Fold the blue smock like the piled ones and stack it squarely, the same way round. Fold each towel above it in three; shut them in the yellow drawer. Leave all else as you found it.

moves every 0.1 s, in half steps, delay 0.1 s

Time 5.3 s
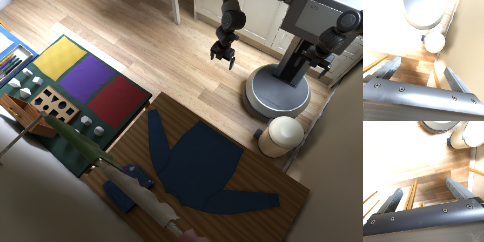C568 R536757440500600500579500439110e535671499 L638738409500600500579500439110e692637390

hold
B500500497
B500500491
B500500481
B500500470
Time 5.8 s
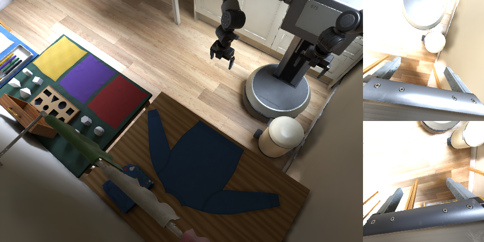C568 R536757441500600500579500438110e535671500 L637738409500600500579500438110e691637390

R498500504 B500500460
B500500452
L498500502 B500500444
B500500437
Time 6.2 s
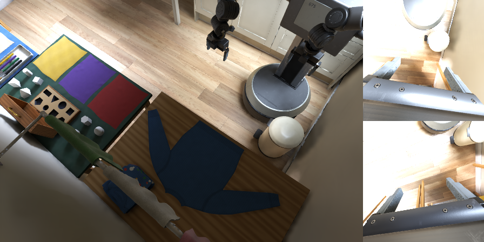C568 R530757459500600500570500429110e536671515 L626738415500600500570500429110e680637389

R500500502 B500500431
B500500425
B500500420
R502498502 B500500416
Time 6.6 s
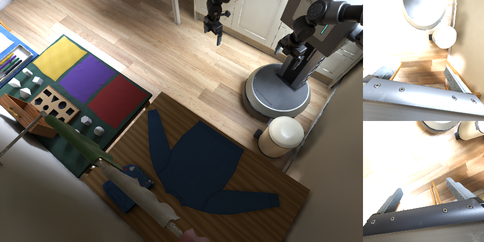C568 R525757486500600500557500418110e542671543 L613738425500600500557500418110e659638391

B500500414
B500500414
B500500414
B500500415
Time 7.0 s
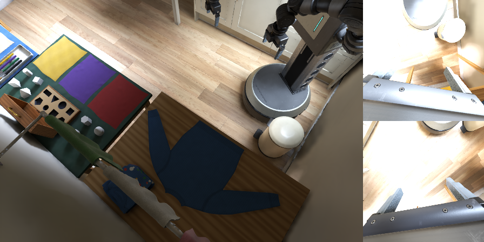C568 R529757528500600500533500405110e558671575 L596738446500600500533500406110e635638399

B500500417
B500500420
B500500427
R500500498 B500500432
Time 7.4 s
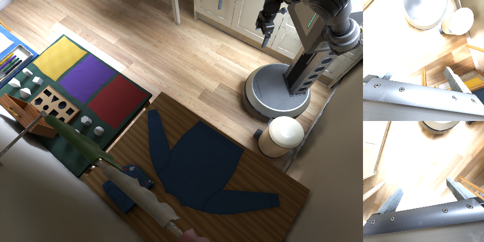C568 R540757562500600500510500400110e580671601 L587738467500600500510500401110e613638412

B500500439
B500500446
B500500454
R500500498 B500500464
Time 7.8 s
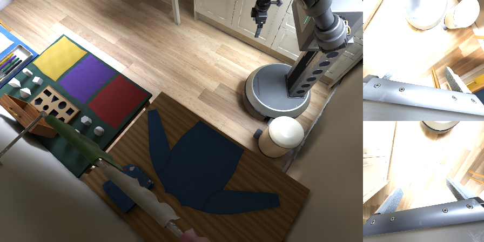C568 R553757585500600500493500400110e600671617 L584738483500600500493500400110e599638426

B500500474
R499498496 B500500483
R497498496 L500500496
hold
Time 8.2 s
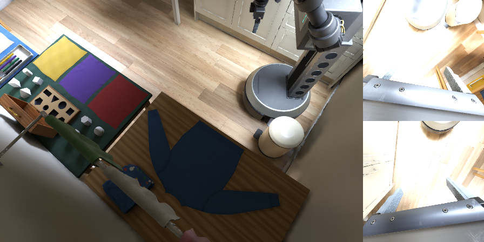C568 R560757593500600500486500401110e610671623 L583738489500600500486500401110e594638433

hold
hold
hold
hold
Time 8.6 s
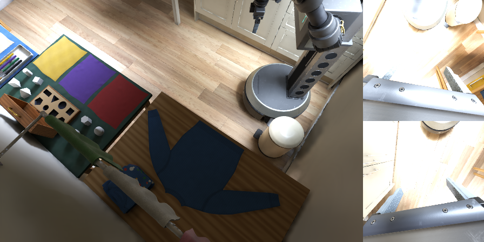C568 R559757593500600500486500401110e610671623 L583738489500600500486500401110e594637433

B504500500
B516500500
B532500499
B546500499
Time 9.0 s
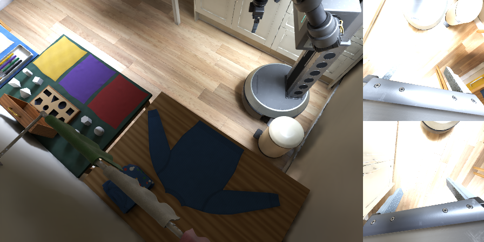C568 R557756593499600500486500401110e608671623 L581737489500600500486500401110e591638433

B553500499
B555500500
B547500500
B534500500
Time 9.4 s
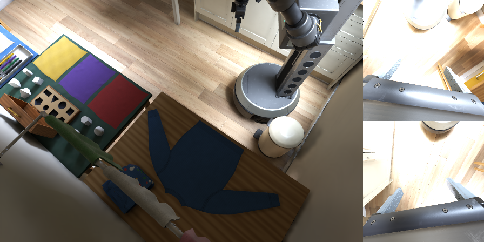C568 R534757596500600500486500401110e588671626 L557738493501600500486500401110e571638436

B517500500
B507500503
B505500510
B511500521
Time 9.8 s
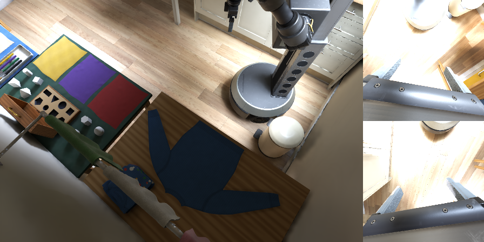C568 R527757597500600500486500401110e579671628 L551738493500600500486500401110e562638437

R494502497 B518501532
B524501541
L495502495 B529501548
R500498498 B534502555
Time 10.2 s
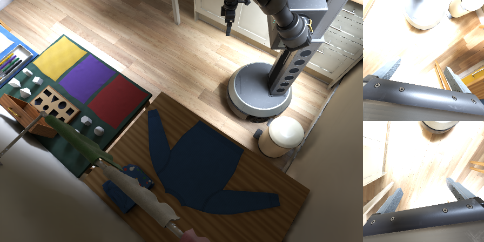C568 R511757586500600500496500400110e562671622 L544738485500600500496500400110e561637431

R500498498 B538502564
B542503570
R497502496 B545503575
B547503579
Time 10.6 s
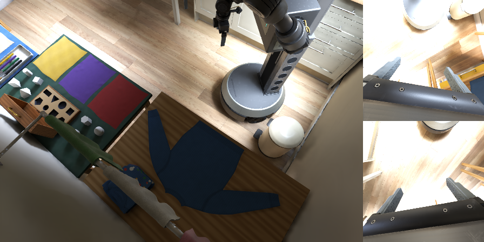C568 R481757559500600500514500401110e527671606 L534738467500600500514500401110e559637417

B549504582
L502500498 B550504585
B552504588
B552504586
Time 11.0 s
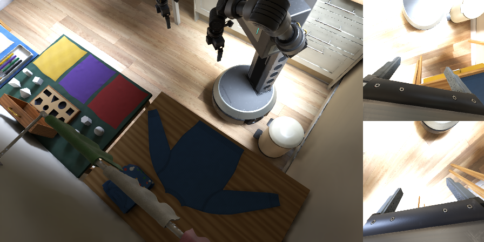C568 R452757519500600500537500407110e486671575 L525738441500600500537500407110e561637399

B551504585
R502498498 B549504583
B548504580
B545504574
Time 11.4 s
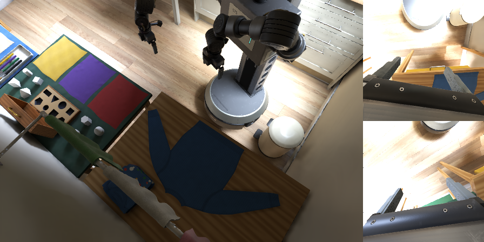C568 R432757471500600500559500419110e451671533 L521738413500600500559500419110e567638382

B542503569
B538503562
B534502556
R501498504 B529502548
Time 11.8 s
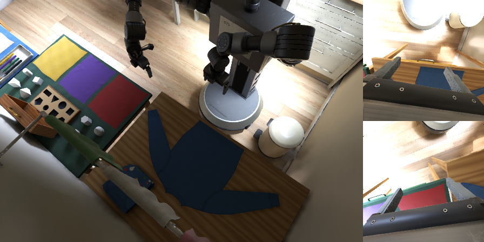C568 R426757434500600500572500431110e431671493 L524738393500600500572500431110e576638368

B524502540
B519501532
L500498502 B513501521
R500498504 L500498504 B508501513
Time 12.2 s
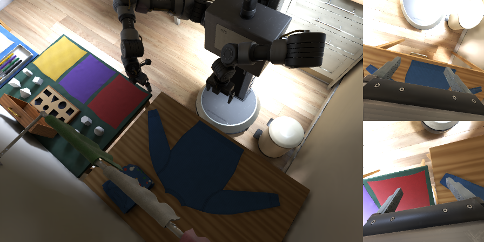C568 R425757407500600500580500440110e423671468 L527738378500600500580500440110e582638361

R499498506 B505501510
L500500504 B509501518
L500500500 B518502534
R501502492 L501502494 B529502551
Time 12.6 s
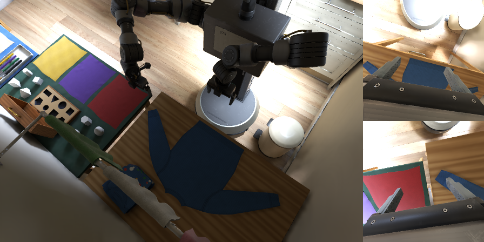C568 R426756399500600499583500444110e421671460 L529738375500600500583500444110e584638359

B536503558
B539503560
B536502558
B531502550
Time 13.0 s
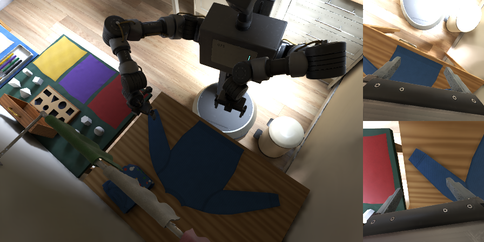C568 R432757361500600500591500460110e417671424 L539738356500600500592500460110e595638352

B523501537
B512501519
R500498504
R497498510
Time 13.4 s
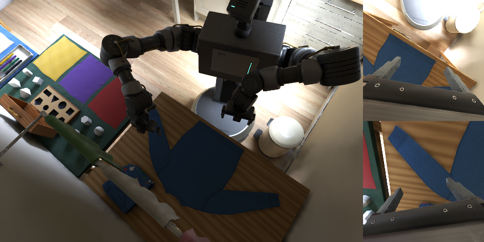C568 R438757342500600501595500468110e418671399 L544739346500600501595500468110e602638347

L497496508
hold
hold
hold
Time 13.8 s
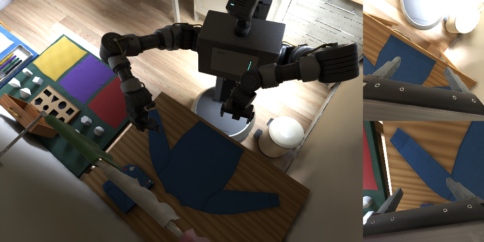C568 R438757344500600500595500468110e418671400 L544738348500600500595500468110e601637348

hold
hold
hold
hold
